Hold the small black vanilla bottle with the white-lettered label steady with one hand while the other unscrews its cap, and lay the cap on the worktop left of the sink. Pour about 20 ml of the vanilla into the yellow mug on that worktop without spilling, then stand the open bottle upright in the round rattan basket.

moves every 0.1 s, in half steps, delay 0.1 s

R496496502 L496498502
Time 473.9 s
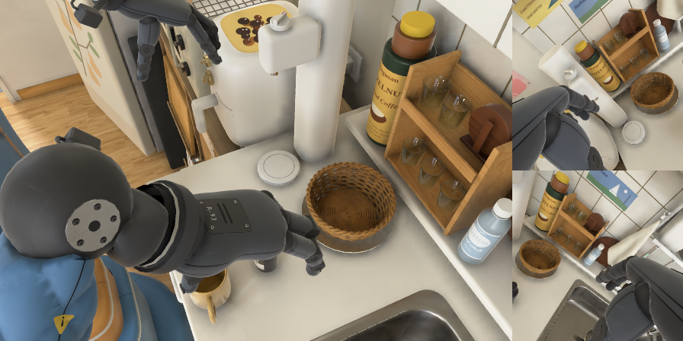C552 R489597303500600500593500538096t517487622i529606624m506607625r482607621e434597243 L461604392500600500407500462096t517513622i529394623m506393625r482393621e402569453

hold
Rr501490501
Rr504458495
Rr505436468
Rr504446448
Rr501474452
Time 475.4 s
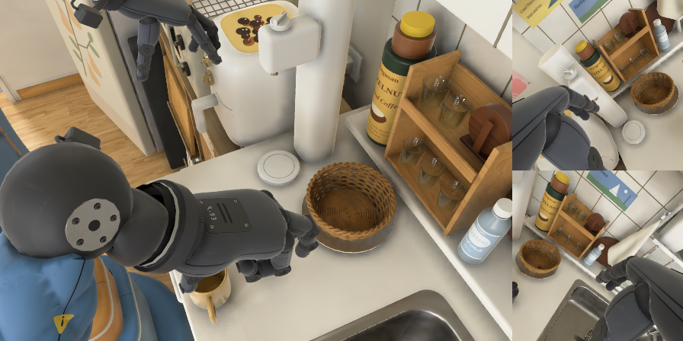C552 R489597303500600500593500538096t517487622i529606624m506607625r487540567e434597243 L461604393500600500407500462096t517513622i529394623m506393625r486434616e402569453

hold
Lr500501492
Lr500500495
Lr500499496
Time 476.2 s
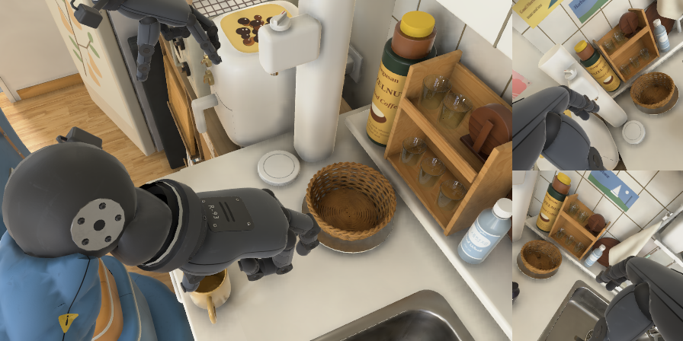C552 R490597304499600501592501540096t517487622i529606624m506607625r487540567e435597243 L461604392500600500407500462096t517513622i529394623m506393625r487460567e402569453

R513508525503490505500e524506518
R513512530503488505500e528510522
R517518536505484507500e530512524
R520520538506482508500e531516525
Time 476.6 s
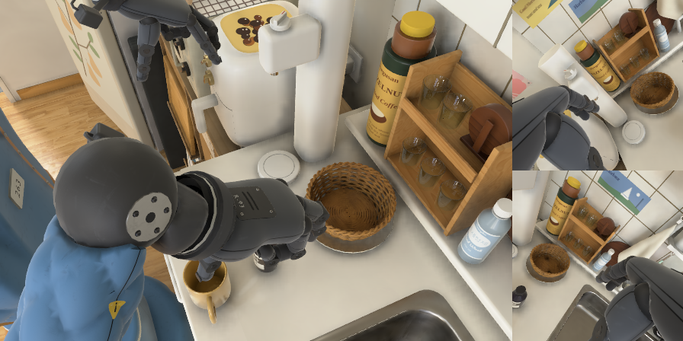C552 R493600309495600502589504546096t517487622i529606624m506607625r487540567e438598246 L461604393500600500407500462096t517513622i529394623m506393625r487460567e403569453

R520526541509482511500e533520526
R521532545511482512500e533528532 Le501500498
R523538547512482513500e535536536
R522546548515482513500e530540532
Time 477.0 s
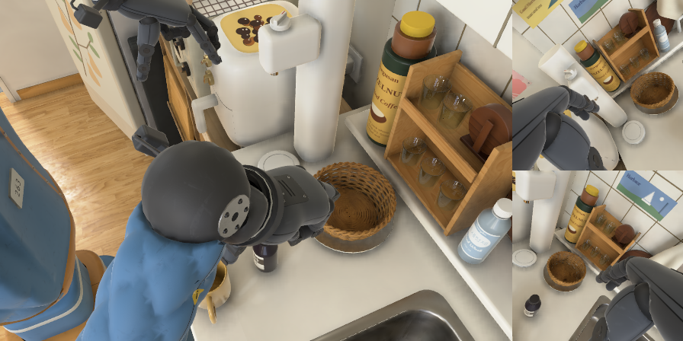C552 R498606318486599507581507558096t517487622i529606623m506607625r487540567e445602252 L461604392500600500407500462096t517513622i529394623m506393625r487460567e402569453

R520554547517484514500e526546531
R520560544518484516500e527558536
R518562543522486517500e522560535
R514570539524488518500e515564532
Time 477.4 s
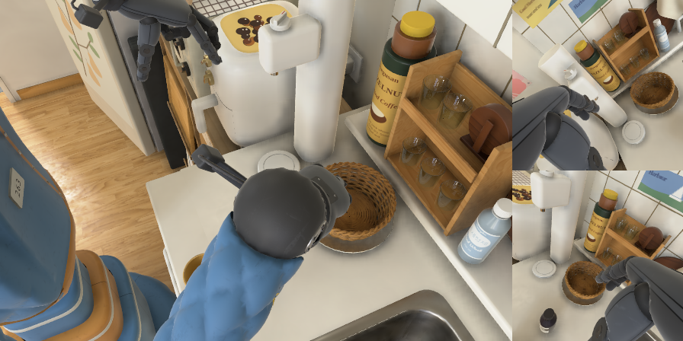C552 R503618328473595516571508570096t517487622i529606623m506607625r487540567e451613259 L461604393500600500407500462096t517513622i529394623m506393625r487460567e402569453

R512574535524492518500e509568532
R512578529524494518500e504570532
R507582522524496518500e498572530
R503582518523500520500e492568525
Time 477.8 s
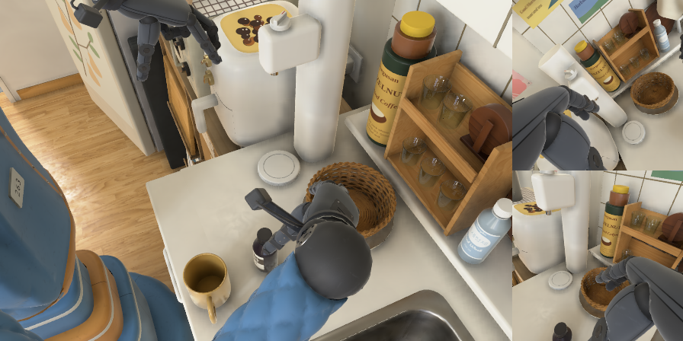C552 R506635336458586531565505576096t517487622i529606623m506607625r487540567e453627266 L461604392500600500407500462096t517513622i529394623m506393625r487460567e402569453

R501580514521502518500e487564524
R498578509520504517500e484560521
R496576505518506516500e481556518
R494570500515506513500e481550515
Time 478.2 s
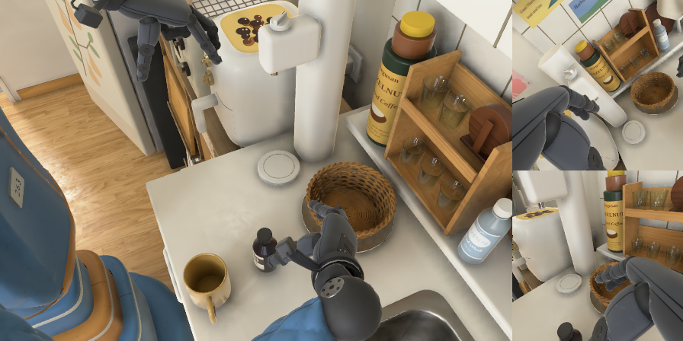C552 R506653340447572545565501576096t517487622i529606623m506607625r487540567e450642270 L461604393500600500407500462096t517513622i529394623m506393625r487460567e402569453

R491562498514506512500e483542514
R491552498512506511500e482534511
R491542498508506509500e486528509
R491532498505504507500e489522509
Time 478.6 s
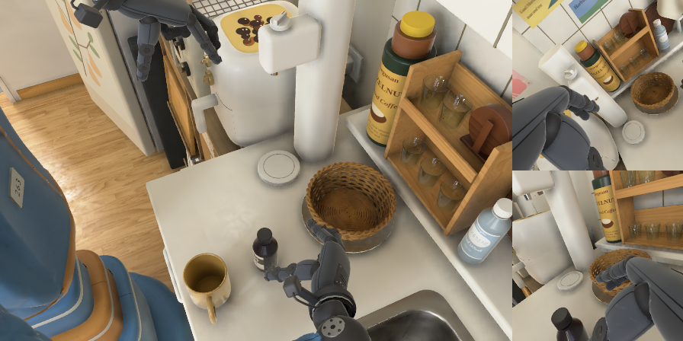C552 R505667340443561555569500573096t517487622i529606623m506607625r487540567e445651272 L461604392500600500407500462096t517513622i529394623m506393625r487460567e402569453

R493520499505502504500
R494508500
hold
hold
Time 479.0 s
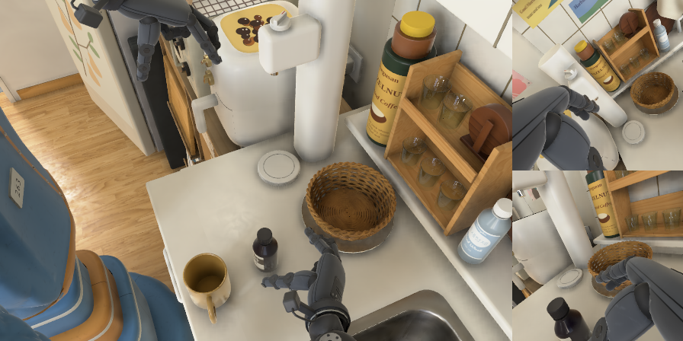C552 R504672339442557558570500571096t517487622i529606623m506607625r487540567e443655273 L461604393500600500407500462096t517513622i529394623m506393625r487460567e402569453

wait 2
R496494502
R494492500
R494494500
R496496502
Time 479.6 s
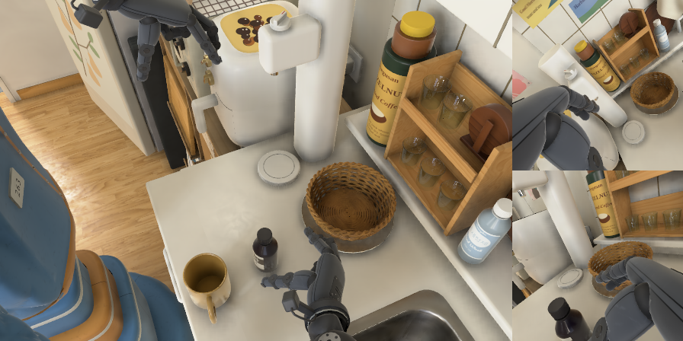C552 R504672339442557558570500571096t517487622i529606623m506607625r487540567e443655273 L461604393500600500407500462096t517513622i529394623m506393625r487460567e402569453

hold
Rt500501500i500499500m500499500
R493500505t500506502i499494501m500493500
R489506509t500512502i499489501m500488500
R480516517t500514502i499486501m500488500
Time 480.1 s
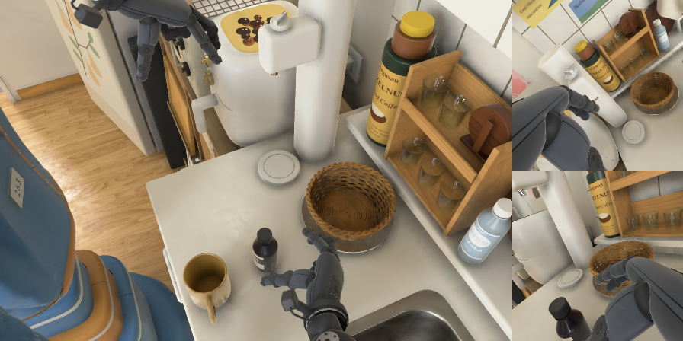C552 R503672340442557558570500571096t517490623i529602624m506603625r487540567e442655273 L461604392500600500407500462096t517513622i529394623m506393625r487460567e402569453

R470524525t500511500i499487500m500488500
R467528529t500509499i500495500m500490500
R467528529t500502499i500496500m500495500
R471524527t500504500i500497500m500496500
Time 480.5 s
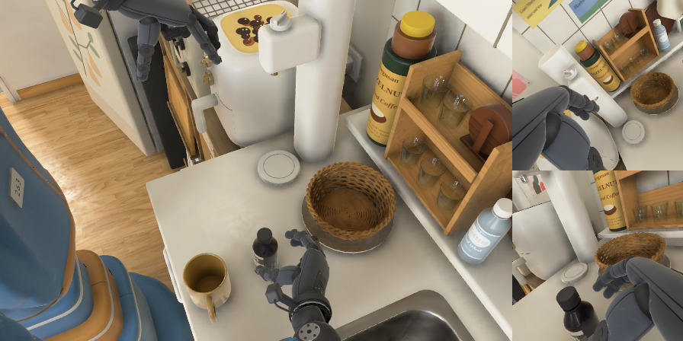C552 R498678345442557558570500571067t517505624i527589625m506589625r487540567e439659272 L461604392500600500407500462096t517513622i529394623m506393625r487460567e402569453

R475518523t500505500i500496500r500500499
R481512515t500501500i500499500m500499500r500500499
R488506511t500501500r500501500
R492502506m500499500r500500501
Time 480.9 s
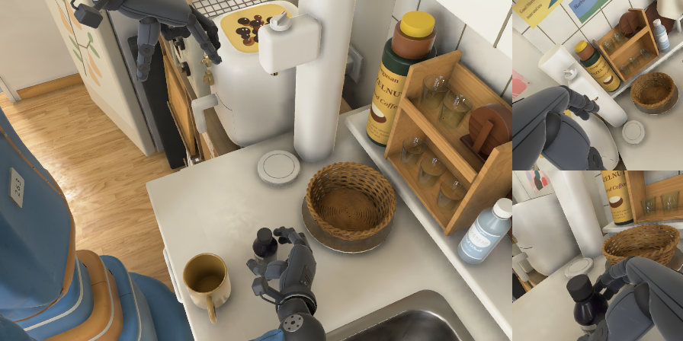C552 R494682349442557558570500571062t517508624i527586625m506587625r487540566e435663273 L461604393500600500407500462096t517513622i529394623m506393625r487460567e402569453

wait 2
Rt500503500i500497500m500497500
Rt500505500i500498500r500500499
Rt500501500i500499500m500499500
Rt500503500i500498500m500498500
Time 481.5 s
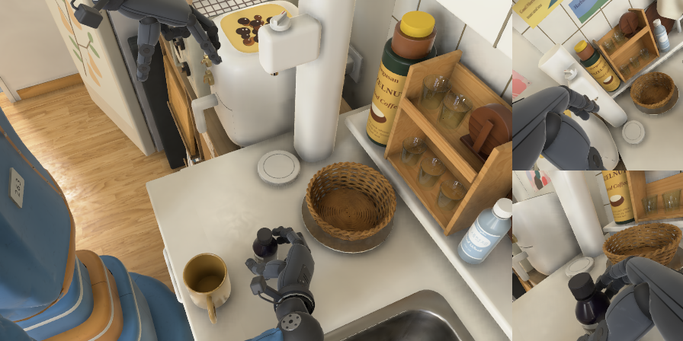C552 R493683350442557558570500571058t517509624i527584625m506584625r487540567e435663273 L461604392500600500407500462096t517513622i529394623m506393625r487460567e402569453

Rt500511499i500494500m500494499r500500498
Rt500503500i500497500m500497500r500500501
Rt500504500i500495500m500495500r500500501
Rt500498500i500495500m500496500
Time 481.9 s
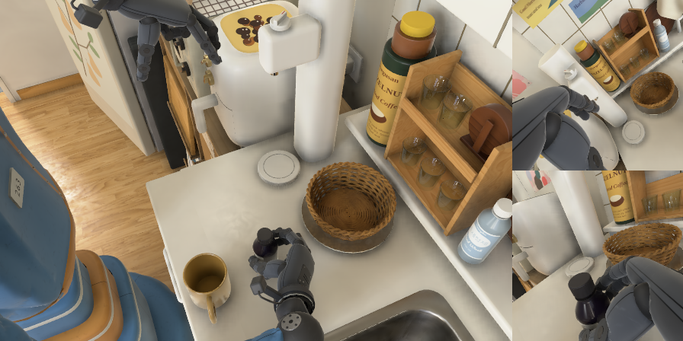C552 R493683350442557558570500571048t517516623i527580625m506580624r487540566e435663273 L461604392500600500407500462096t517513622i529394623m506393625r487460567e402569453

Rm500495500
Ri500495500m500500501
Ri499495500m500501500
Ri499495500
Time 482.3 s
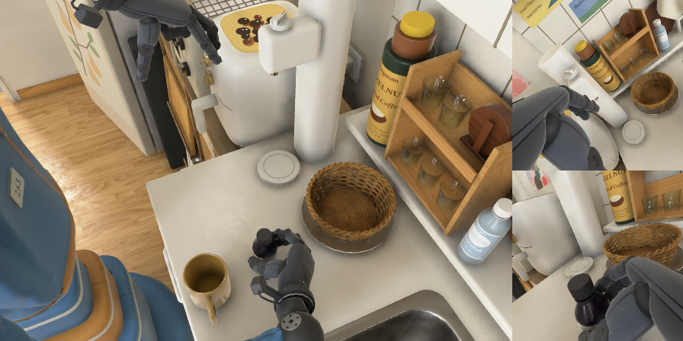C552 R493683350442557558570500571045t517514623i526575625m506577625r487540567e435663273 L461604393500600500407500462096t517513622i529394623m506393625r487460567e402569453

Rt500511499i500495499m500494498r500500499
Rt501523496i499491498m500488497r500500497
Rt503533492i499486496m500484495
Ri499485496m500486496r500500497
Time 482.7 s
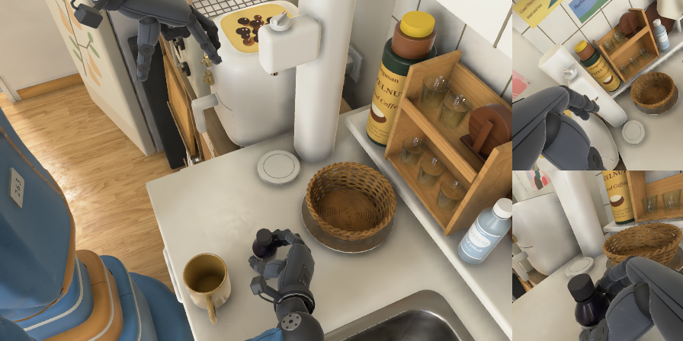C552 R493683350442557558570500571041t517517623i526574625m506575624r487540565e435663273 L461604393500600500407500462096t517513622i529394623m506393625r487460567e402569453

Rt503531492i499483496m500485496r500500497
Rr500500497
Rt503531492r500500497
Rr500500497
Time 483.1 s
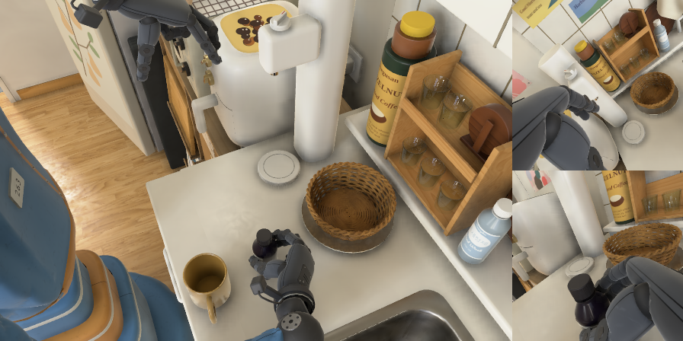C552 R493683350442557558570500571040t517517623i526573624m506574624r487540562e435663273 L461604392500600500407500462096t517513622i529394623m506393625r487460567e402569453

hold
R496496502r500501497 L497500500500502500500t500496501i500503501m500504500
R495488503 L501510498500508500500t500491502i499509501m500509500
R492482509 L507526495500518500500t500489501i499511501m500512500
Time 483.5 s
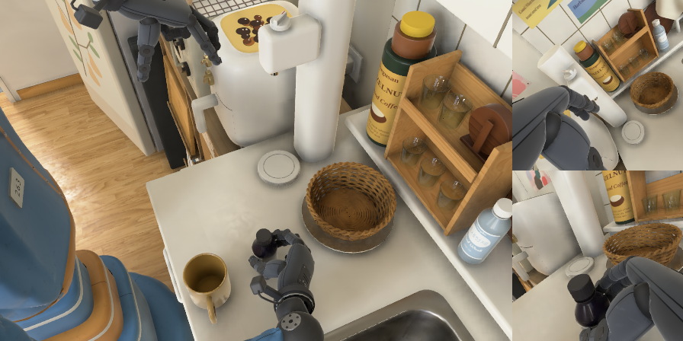C552 R493683350442557557570500571040t516517623i526573625m506574624r487541558e435663273 L461605392500600500407500464096t517511622i529396624m506395625r487460567e402569453

R486476525r500501499 L514548493498532499500t500488501i499512500m500512500
R477476544498500499500 L521566489498544499500t500488500i499511500m500512500
R467482562497500497500 L526582485500552500500t500488500i499512500m500512500
R461490572497500497500 L527590481500558500500t500488500i499512500m500512500
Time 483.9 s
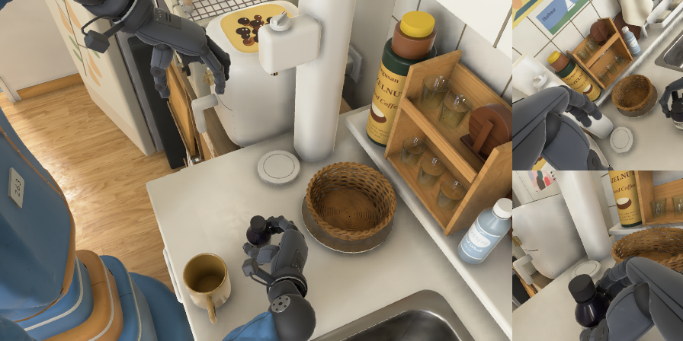C552 R490679357442558557570500571040t516517623i526573624m506574624r487542557e435663273 L466617390500600500401500490069t517496624i527411625m506410625r487460567e405577457

R458494575498502496500 L529594482498560499500t500488500i499511500m500512500
R458492575497500495500 L527592484498560499500t500495500i500502500m500502500r500500499
R458494575 L523590486498558499500t500502500i500501500m500501500r500500499
R464496569497500497500 L518584489498554499500t500499500i500502500m500502500r500499500
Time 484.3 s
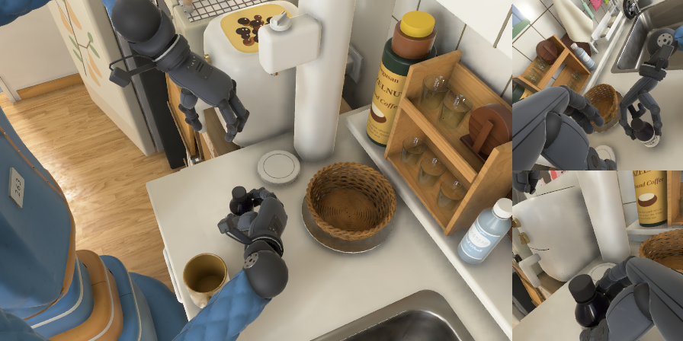C552 R481678373444561555570500571040t516517623i526573624m506574624r487542557e435666278 L472638386499600500406499534048t517485624i526421625m506421625r487460567e408593461

R468504555 L511570494498546499500t500494499i500504499m500504499r500499500
R478510537500500497500 L504554498498536499500t500500499i500501500m500501500r500500501
R487516518 L500536500498524499500t500498500i500501500m500502500
R493516505 L497520500500512500500t500490499i500505500m500505499r500500499
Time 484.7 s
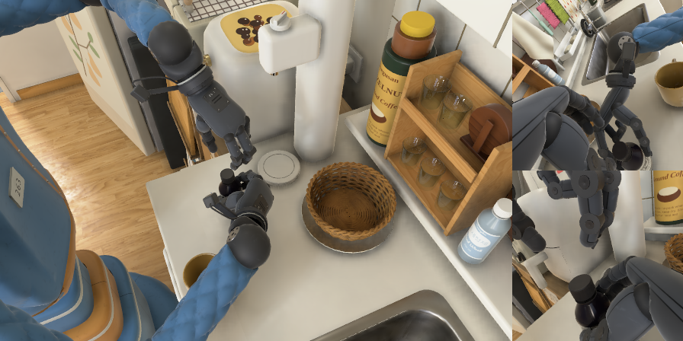C552 R475681384445563555570500571040t516517623i526573624m506574624r487542557e434669284 L475653384500600500423500564045t517484623i526423625m506422624r487460567e409607462

R497512500t505532491r500501499 L497508500500506500500t500500501i500501500m500501500r500500499
Lt500500501r500500499
R497500500 Lt500504501m500498501r500500501
Lt500501500
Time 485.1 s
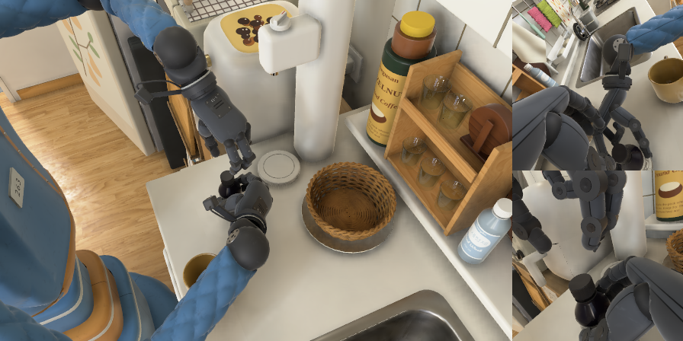C552 R475683384445563555570500571040t517517623i526573625m506574624r486543556e434670284 L475655384500600500425500566041t517482624i526425625m506424624r487459566e409608462

hold
hold
hold
hold
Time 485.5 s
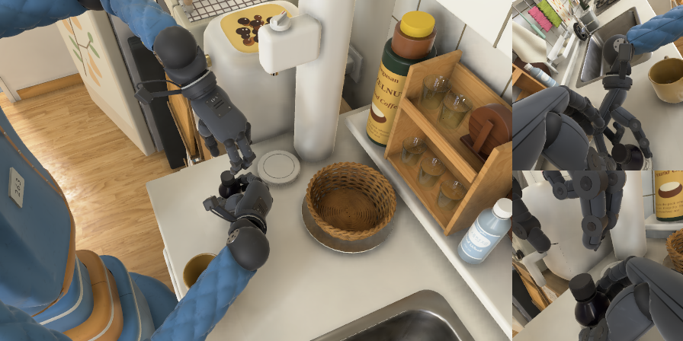C552 R476683384445563555570500571040t518517623i526573625m506574624r486543556e434670284 L475655384500600500425500566042t517482624i526424625m506424625r487459567e409608462

L494494500
hold
hold
L496498502
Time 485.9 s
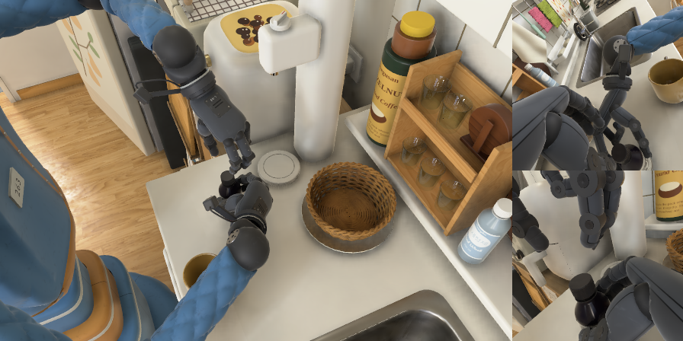C552 R476683383445563555570500571040t518517623i526573625m506574624r486543556e434670284 L475654384500600500424500566042t517482624i526424625m506424625r487459567e409608462

L496506502
L497518500
L497534500
L497546500
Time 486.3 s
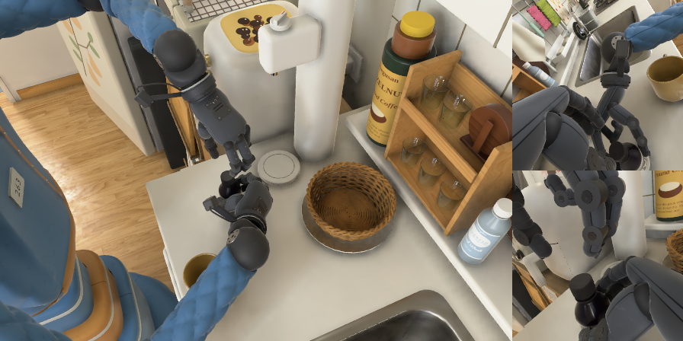C552 R476683383445563555570500571040t518517623i526573625m506574624r486543556e434670284 L475657384500600500424500566042t517482624i526424625m506424625r487459567e409609462

Rt502531491 L497544500
L497536500
L497524500
L497514500t500497500i500503500m500503500
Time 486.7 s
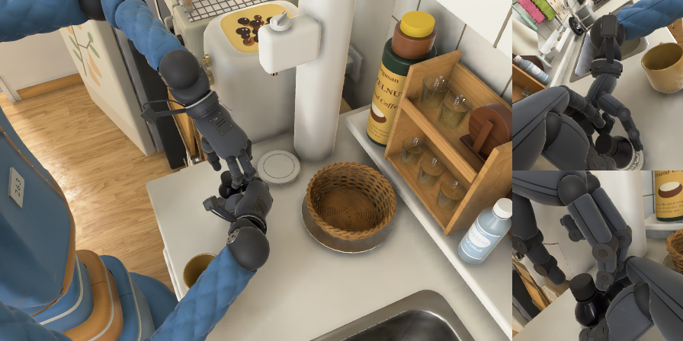C552 R475683383445563555570500571040t517517623i526573625m506574624r486543556e434670284 L475667384500600500425500566042t517482624i526424625m506424625r487459567e409614462

L497506503t500494500i500505500m500505500
Lm500505500
Lt500495500i500505500m500505500
L497496500t500496500i500505500m500505500
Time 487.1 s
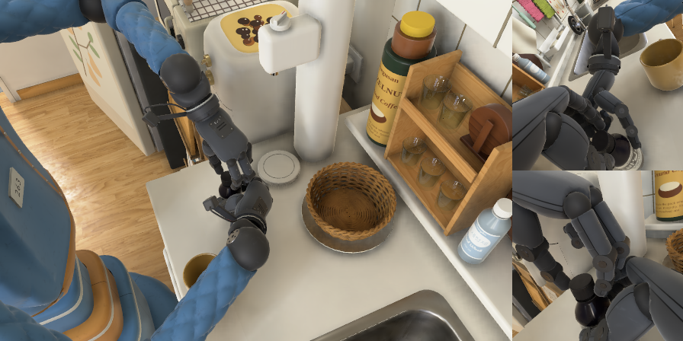C552 R475683383445563555570500571040t517517623i526573625m506574624r486543556e434670284 L475668385500600500424500566032t517477624i526429625m506429625r487459567e409615462

Lt500496500i500505500m500505500
Lt500495500i500505500m500505500
Lt500495500i500505500m500505500
Lt500500499i500500499m500505500
